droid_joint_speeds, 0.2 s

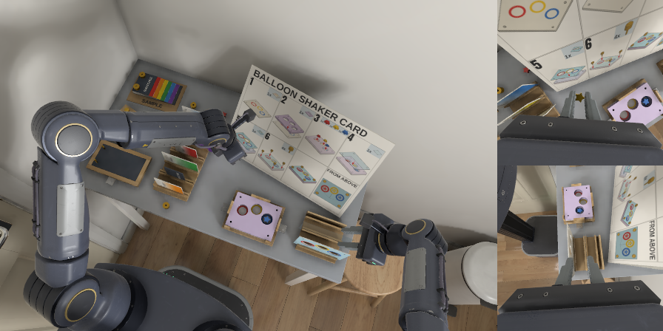R joints 42 30 23 91 -3 66 66, 442 -318 156, -4 49 -87, 100 7 0, 27. L joints -4 49 19 90 134 -40 13, 560 40 116, 25 -17 -95, -57 -82 -1, 17. Torso joints 533. Base. Camera 177 -126 1109, 33 11 -94, 41 -91 4

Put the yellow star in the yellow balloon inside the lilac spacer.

[0.00, 0.01, 0.00, 0.00, 0.00, -0.01, 0.00, 0.76, -0.42, 0.07, -0.24, 0.40, -0.14, 0.41, 0.28, 1.00, 0.004, 0.000, 0.000, 0.00]
